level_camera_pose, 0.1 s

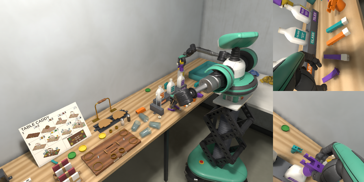R 386 822 1756, 0 100 -1, -68 0 74, 19, tips 15 27 124, 23 61 126, 6 61 126, -10 42 56, -22 42 51. L 243 1040 1403, -39 92 8, -20 0 -98, 45, tips 15 -17 124, 24 -77 125, 6 -77 126, -10 -40 66, -22 -39 60. Base. Camera 1100, -4 52 85, 100 7 0
R597705689500600499432500574019t500500500i500500500m500500500r500500500l500500500 L561760601461592508480500402045t500500500i500500500m500500500r500500500l500500500 B500500500

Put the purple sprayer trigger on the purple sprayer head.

R597705689500600499432500574004t501518495i499491497m499491496r499500500l501500500 L561761601461592508480500402044t500497500i500503500m500503500
